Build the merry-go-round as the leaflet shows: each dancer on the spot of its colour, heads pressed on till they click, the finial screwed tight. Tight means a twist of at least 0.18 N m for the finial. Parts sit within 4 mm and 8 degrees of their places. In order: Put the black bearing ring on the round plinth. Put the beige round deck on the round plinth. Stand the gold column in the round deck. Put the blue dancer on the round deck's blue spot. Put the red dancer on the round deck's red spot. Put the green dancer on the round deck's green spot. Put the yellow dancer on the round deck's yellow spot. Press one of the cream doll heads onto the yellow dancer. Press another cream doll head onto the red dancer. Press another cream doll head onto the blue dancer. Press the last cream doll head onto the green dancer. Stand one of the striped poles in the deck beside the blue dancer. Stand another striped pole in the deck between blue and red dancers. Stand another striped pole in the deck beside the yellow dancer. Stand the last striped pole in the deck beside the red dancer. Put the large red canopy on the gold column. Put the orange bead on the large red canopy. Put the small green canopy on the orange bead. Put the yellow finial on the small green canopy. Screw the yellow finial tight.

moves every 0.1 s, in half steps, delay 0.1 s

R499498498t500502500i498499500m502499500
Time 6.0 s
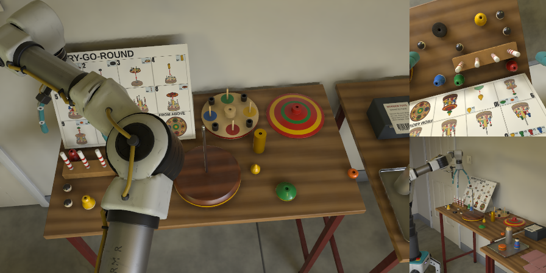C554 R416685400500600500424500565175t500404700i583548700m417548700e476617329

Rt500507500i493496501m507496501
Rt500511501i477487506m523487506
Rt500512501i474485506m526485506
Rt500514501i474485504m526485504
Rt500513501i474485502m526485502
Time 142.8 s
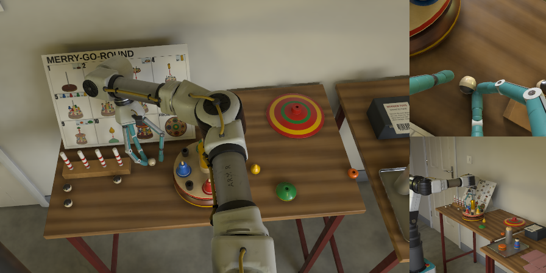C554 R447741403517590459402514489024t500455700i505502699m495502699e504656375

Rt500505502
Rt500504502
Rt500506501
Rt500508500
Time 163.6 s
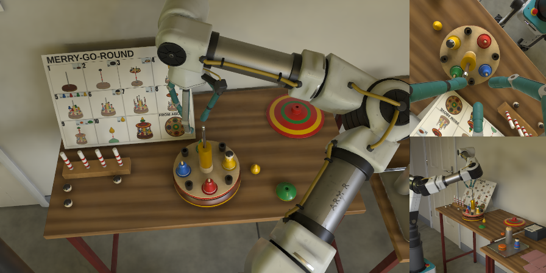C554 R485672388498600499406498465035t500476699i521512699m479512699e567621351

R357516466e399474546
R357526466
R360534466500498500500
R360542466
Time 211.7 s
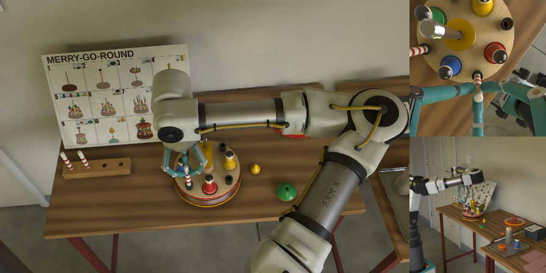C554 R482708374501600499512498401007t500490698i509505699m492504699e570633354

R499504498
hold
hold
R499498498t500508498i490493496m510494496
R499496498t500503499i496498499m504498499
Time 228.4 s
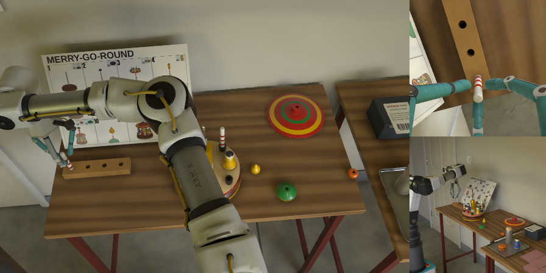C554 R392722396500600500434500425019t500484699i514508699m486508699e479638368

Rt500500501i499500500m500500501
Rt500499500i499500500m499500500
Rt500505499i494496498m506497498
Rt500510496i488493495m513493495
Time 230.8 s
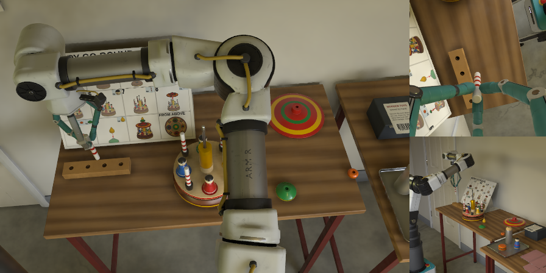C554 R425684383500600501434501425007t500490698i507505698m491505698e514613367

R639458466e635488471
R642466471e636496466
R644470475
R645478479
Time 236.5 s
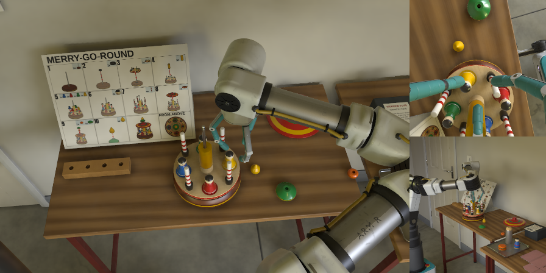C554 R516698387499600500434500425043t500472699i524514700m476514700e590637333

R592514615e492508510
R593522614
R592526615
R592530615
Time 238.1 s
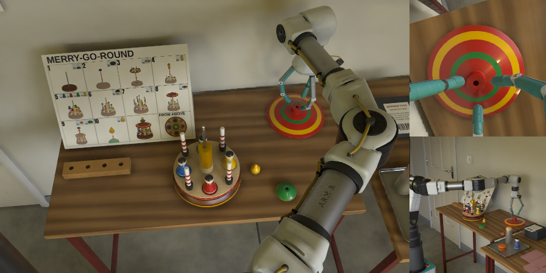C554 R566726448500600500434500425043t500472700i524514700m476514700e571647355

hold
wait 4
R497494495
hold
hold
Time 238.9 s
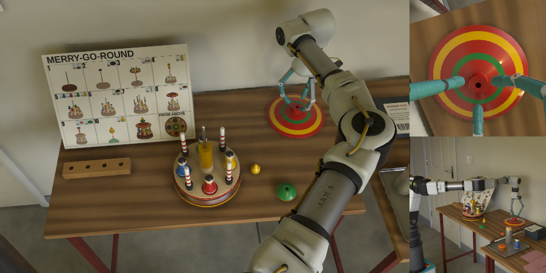C554 R566727448500600500434500425043t500472700i524514700m476514700e571648355

hold
hold
R498516497
R498534497e489514509
R498544497e487516513
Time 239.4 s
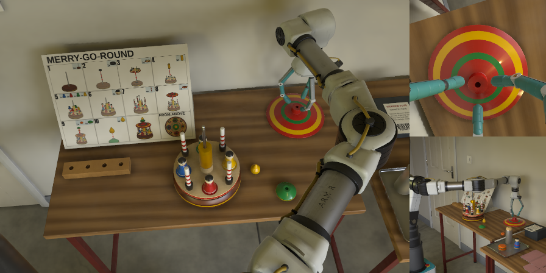C554 R566727448500600500434500425043t500472700i524514700m476514700e571648355

R499538498
R500524496
hold
hold
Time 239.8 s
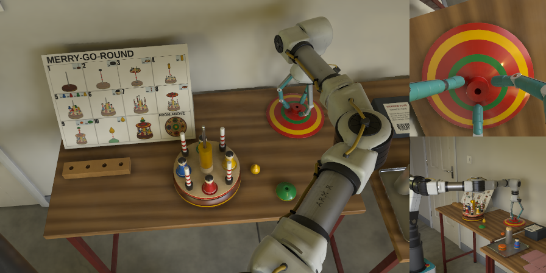C554 R566734448500600500434500425043t500472699i524514700m476514700e571649355

hold
hold
Rt500503500i497498500m503498500
Rt500508500i492496500m508495500
Rt500501499i498499499m502499499
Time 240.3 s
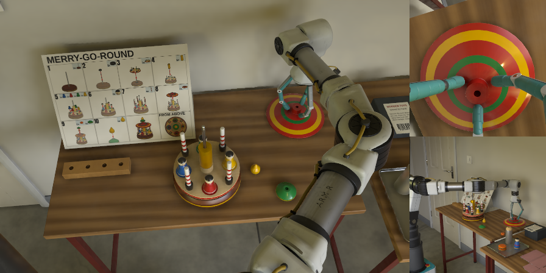C554 R566735448500600500434500425041t500473700i524514700m477514700e571650355

Rt500507498i491495497m509495497
Rt500515496i483490494m517490494
Rt500522494i475485491m526485490
R498494497i476486491
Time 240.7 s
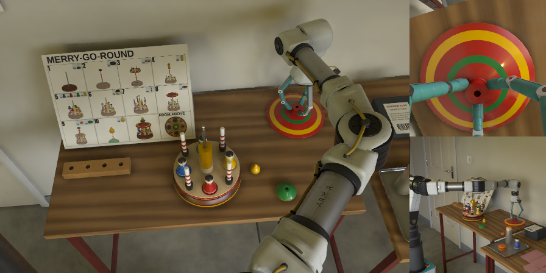C554 R566735448500600500434500425026t500480698i517510698m483510699e571650355

R496482498m525485490
R496464498
R491432494i476486490
R487402487
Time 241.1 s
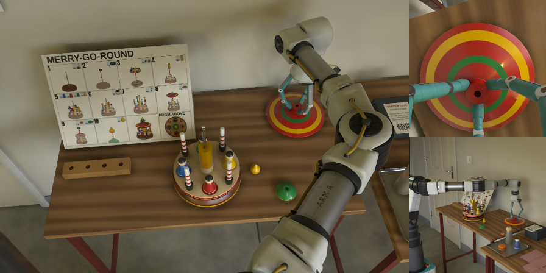C554 R566733448500600500434500425026t500480698i516510698m484510699e571649355

R475378478500500500500
R464366468e510452487
R451364458e515448479
R441366447e517450478
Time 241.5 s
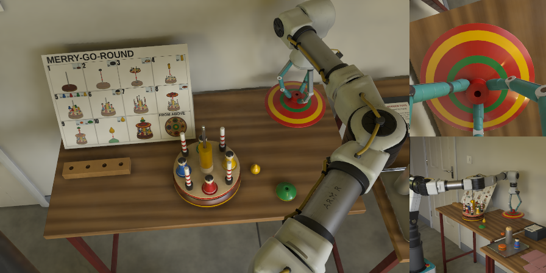C554 R562715445500600501434501425026t500480698i516510698m484510699e573643353

R433374440e515456479
R425380436e516460481
R418388431e508460483
R413394427498500501500
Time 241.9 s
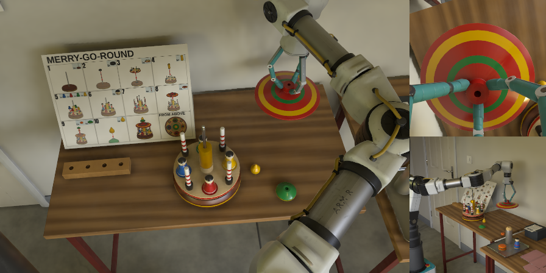C554 R552696437500600501434501425026t500481698i516510698m484510699e577636348

R408400423
R407404421
R405410418
R401416415e495464491
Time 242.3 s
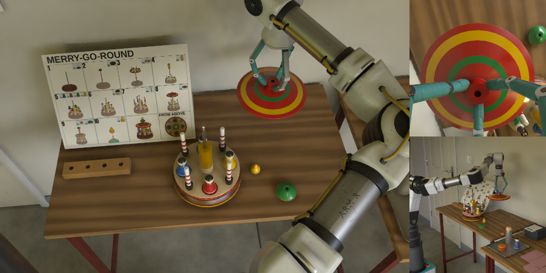C554 R538681425500600501434501425026t500481698i516510698m484510699e578630345

R397422413
R394428412
R392436409
R391442407
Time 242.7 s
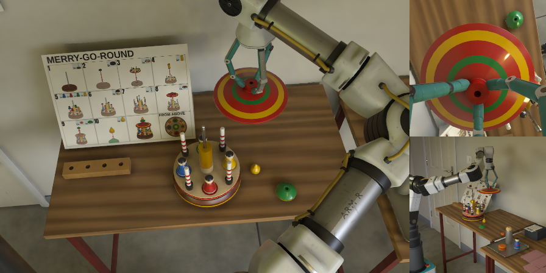C554 R522669413500600501434501425026t500481698i516510698m484510699e577624344

R389452406e479466504
R389464406e476462503
R397484413
R411504423
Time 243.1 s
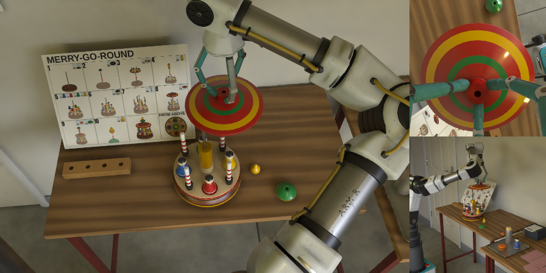C554 R504663399500600501434501425026t500481698i516510698m484510699e574618345

R435522444
R459532464
R479526480
R491516489
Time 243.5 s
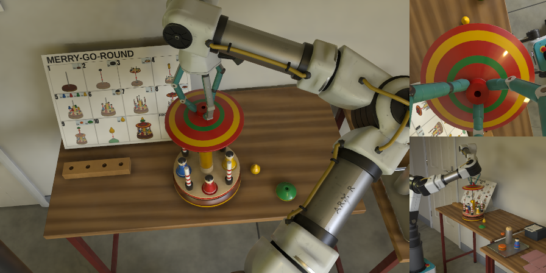C554 R494666391500600500434500425026t500481698i516510698m484510699e571616346

hold
hold
hold
hold
Rt500518494i475487490m524484489
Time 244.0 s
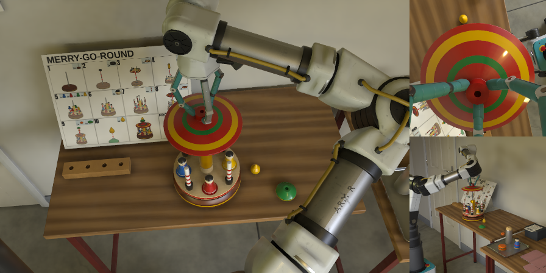C554 R494668390500600500434500425026t500481698i516510698m484510699e571617346

hold
R498500497
R499504498
R499508498
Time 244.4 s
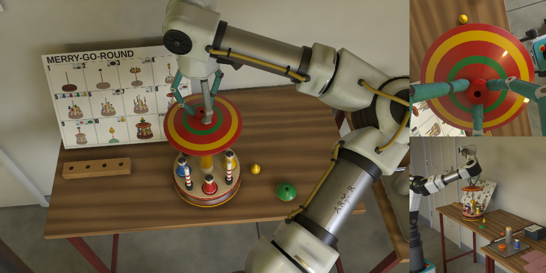C554 R494668390500600500434500425026t500480698i515510698m483510699e571617346

R499508498
R498510497
R498508497
R498510497
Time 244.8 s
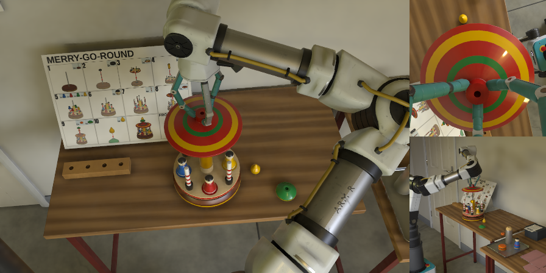C554 R494670390500600500434500425026t500480698i515510698m483510699e571618346

R498510497
R498510497
R498508497
R498506497
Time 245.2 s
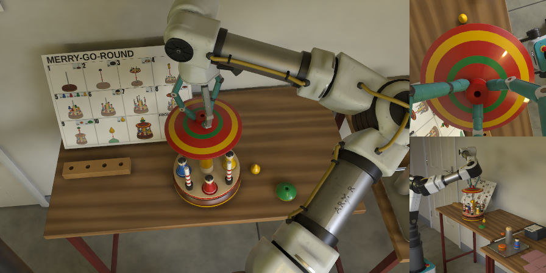C554 R494672390500600500434500425026t500480698i515510698m483510699e572619347

hold
hold
Ri477486490m526485489
hold
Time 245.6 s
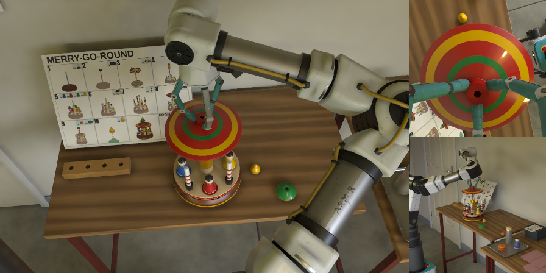C554 R494673390500600500434500425026t500480698i515510698m483510699e572620347

hold
R499512498
R499532498e511516498
R499558498e510522501
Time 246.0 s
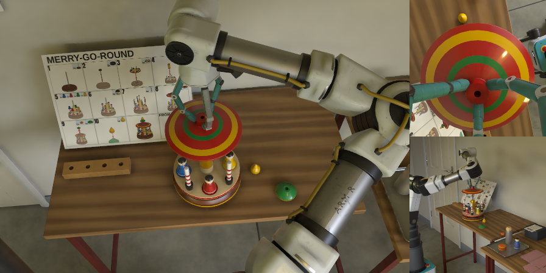C554 R494674390500600500434500425026t500480698i516510698m484510699e572620347

R499574498
R498582497
R498578497
R498560497
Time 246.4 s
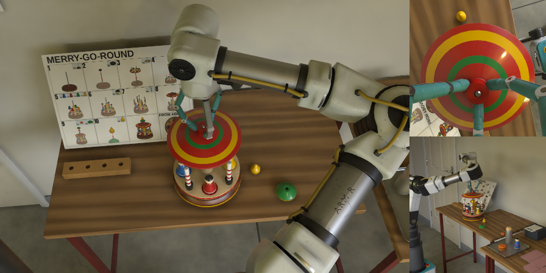C554 R494684390500600500434500425026t500480698i516510698m484510699e574624347

R498540497
R498520497
hold
hold
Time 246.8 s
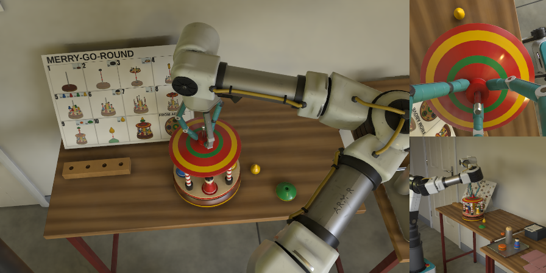C554 R494693390500600500434500425026t500480698i516510698m484510699e575628348

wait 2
Rt500509498i487493496m513492496
Rt500499500i500500501m500500501
Ri501500500m499500500
Rt500499499i501500499m499501499
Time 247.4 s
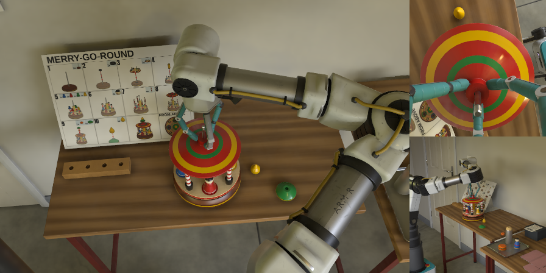C554 R494693390500600500434500425028t500479699i517510699m483511699e575628348

Rt500499500i501501499m499501499
Rt500498500i502501500m498501500
Rt500494500i505503500m495502500
R499494498t500495501i505503501
R499482498i504502501
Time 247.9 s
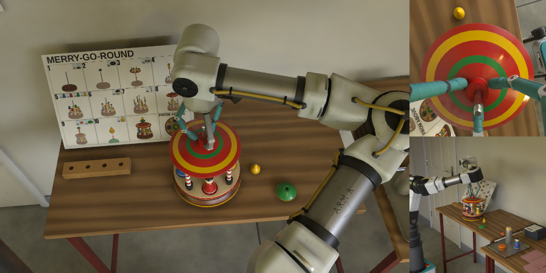C554 R494693390500600500434500425036t500475698i520512699m479512699e575628348

R503466501m498501501
R520458514e509488488
R541458529
R574470548
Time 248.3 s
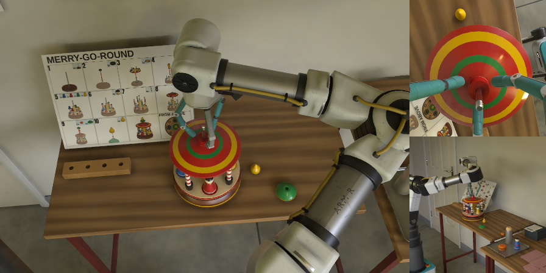C554 R494690391500600500434500425043t500472699i524514700m475514700e575627347

R600482563
R622496568e543526467
R632506567
R639516558
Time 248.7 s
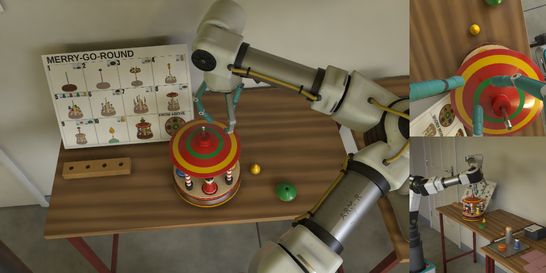C554 R508686400499600500434499425043t500472699i524514700m475514700e579628343

R641524550
R644532540
R644536529e544538454
R646540516e546536446
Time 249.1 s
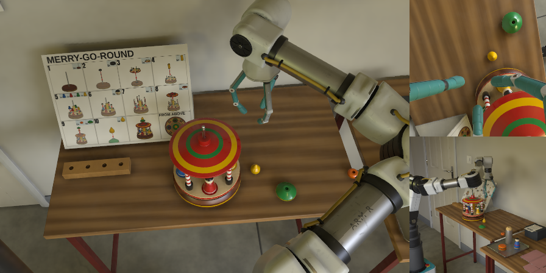C554 R530690408499600499434499425043t500472699i524514700m475514700e586634337

R646544504e545536444
R643548492e545538440
R642552483
R638556472
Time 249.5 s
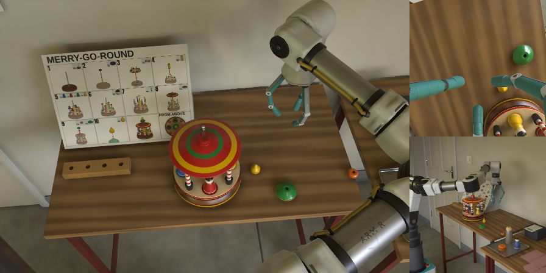C554 R553697410499600500434499425043t500472699i524514700m475514700e594640328

R634560462
R629566454
R625570447
R619578441
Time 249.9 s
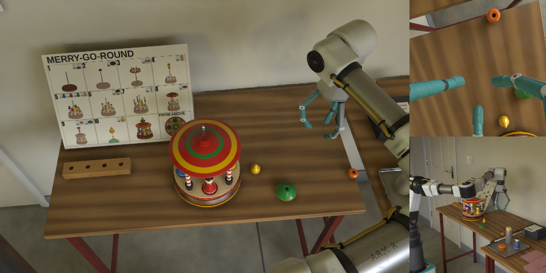C554 R575706405499600500434499425043t500472699i524514700m475514700e600646317

R611584439
R595594441
R578600447
R556590461
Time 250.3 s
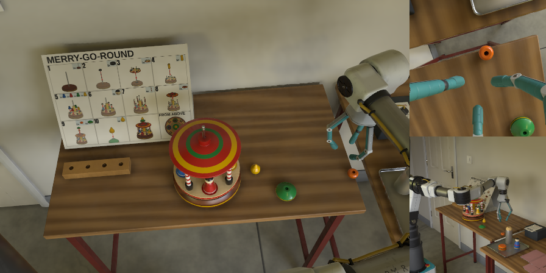C554 R593720396499600500434499425043t500472699i524514700m475514700e605652305

R534574475
R515546486
hold
R500506496
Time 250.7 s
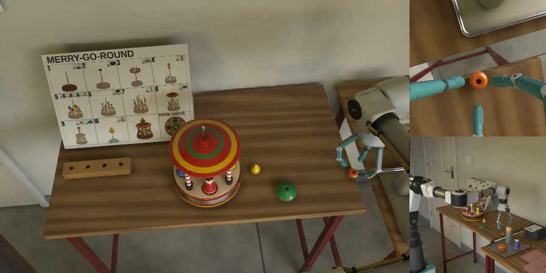C554 R600733392500600500434500425043t500472699i524514700m475514700e606655299

hold
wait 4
R497496499
R498496501
hold
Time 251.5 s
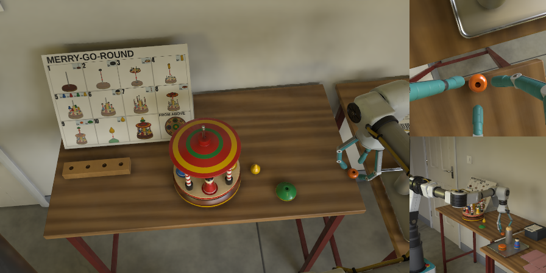C554 R600734391500600500434500425043t500472699i524514700m475514700e606655299

hold
hold
hold
R500516496
R500532493
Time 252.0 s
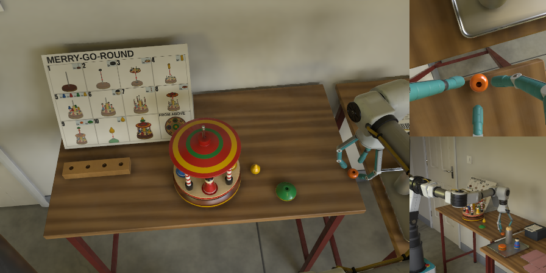C554 R600734392500600500434500425043t500472699i524514700m475514700e606655299

R500542493
R500538496
R498524497
hold
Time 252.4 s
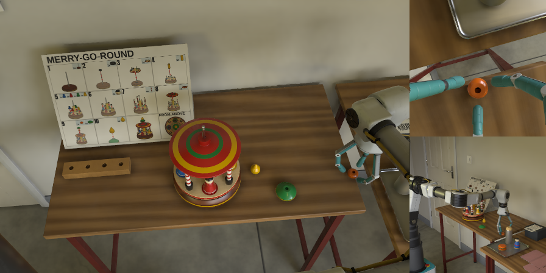C554 R601740391500600500434500425043t500472699i524514700m475514700e606655299

hold
hold
hold
R499498498t500505500i495497500m505497500
Rt500511500i490494500m510494500
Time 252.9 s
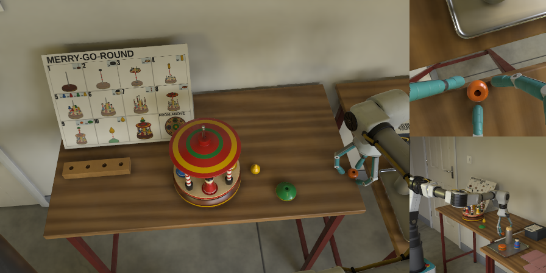C554 R601742391500600500434500425043t500472699i524514700m475514700e606655299

Rt500503500i495497499m505497499
Rt500508498i490494497m510494497
Rt500512496i486491494m515491494
Ri487492496
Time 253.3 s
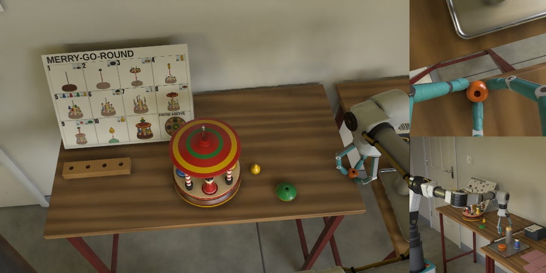C554 R601742391500600500434500425027t500479699i516510699m483510699e606655299

R498488497t500510497i487492496
R498476497m513493496
R493450497
R485422498m512492496
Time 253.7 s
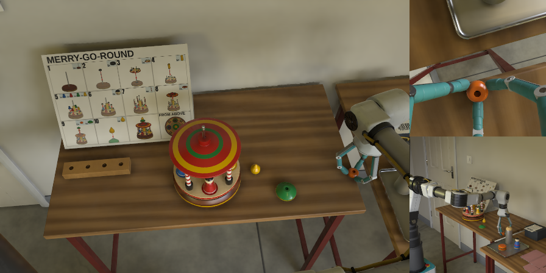C554 R601741391500600500434500425025t500481699i516509699m484510699e606655299

R470398497
R451380497
R434376496
R418378496
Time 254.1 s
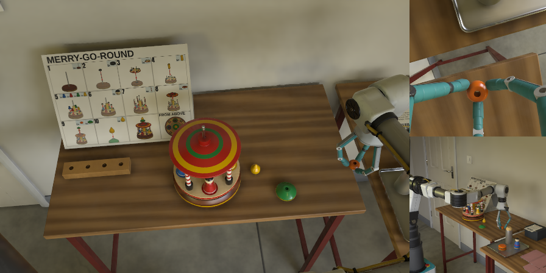C554 R597727391500600500434500425025t500481699i515509699m484510699e606654298

R406384497
R396392496
R389398495
R382404495
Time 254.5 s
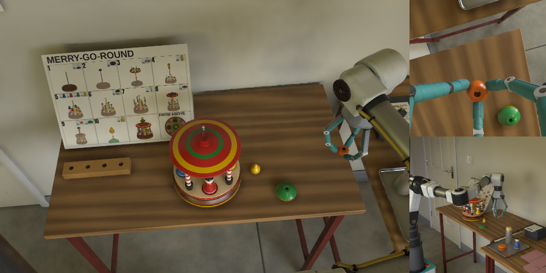C554 R584709391500600500434500425024t500480699i515510699m484510699e605652302

R377410495
R375416495
R372422494
R369426493
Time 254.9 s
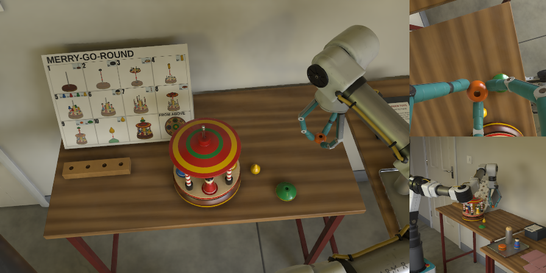C554 R565695391500600500434501425024t500480699i515510699m484510699e603648311

R366430493
R363432495i489490495m511491496
R363438495e453426562
R360442494e450418559
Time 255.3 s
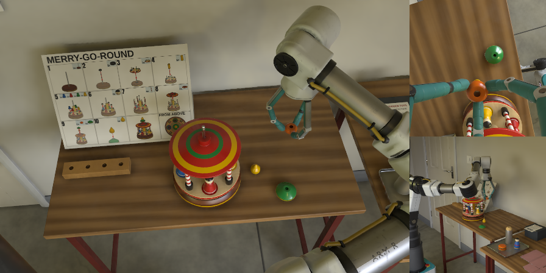C554 R545684391500600500434500425024t500480699i514510699m484510699e597643323

R360444494e444416558
R359448493e439432561
R359456495e429440567
R356460495e425444565
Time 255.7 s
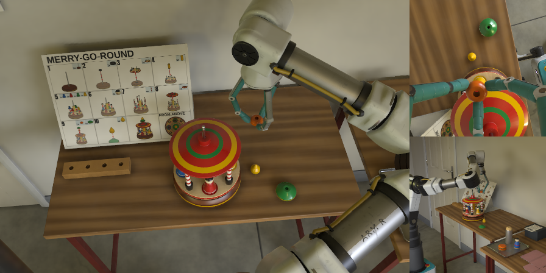C554 R523676391500600500434500425024t500480699i514509698m484510699e588630333

R358470494i490491496m510490496
R363482495
R385500496
R417514495
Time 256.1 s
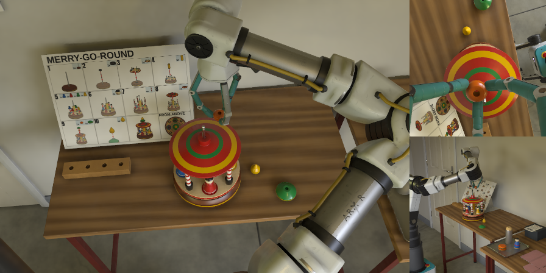C554 R501671391501600500434500425024t500480699i514509698m484509699e576621344

R450520495
hold
hold
Ri491491496
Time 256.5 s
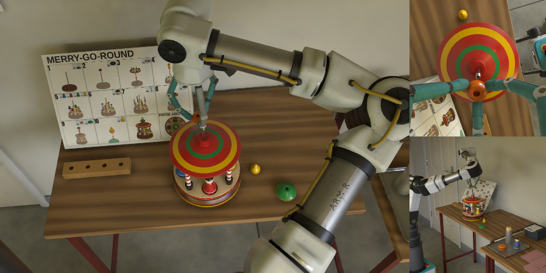C554 R491673391500600500434500425024t500480699i514509698m484509699e569620349

Rt500509498i494492497m508492497
Rt500508498i496494498m505493498
hold
Rt500509498i495496498
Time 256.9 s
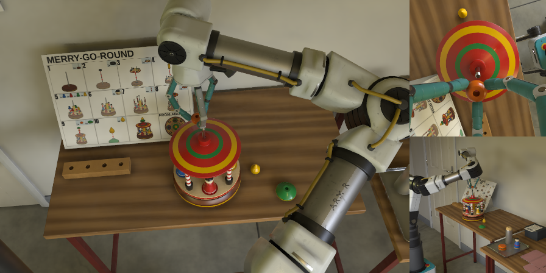C554 R490674391500600500434500425025t500479699i515507698m483508699e569620349

R498498497i493496498m507495498
hold
Ri493494497m509495497
hold
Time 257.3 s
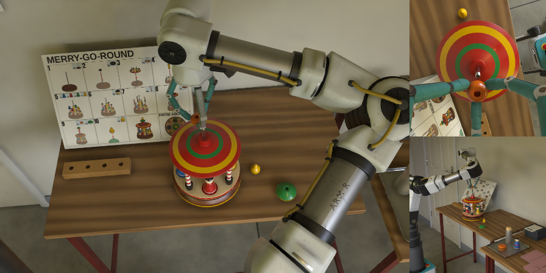C554 R490674391500600500434500425025t500480699i516509699m482508699e569620349

Ri491493497
Rm510494497
hold
Rt500509497i490493496
Ri489493496m511494496
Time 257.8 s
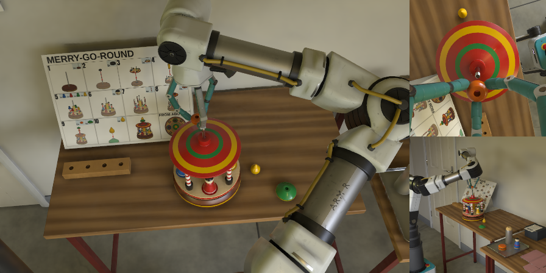C554 R490674391500600500434500425025t500480699i516508699m483508699e569620349

R502500496
R507502496
R510504494t500509498i488492496m512494496
R512506493499500498500
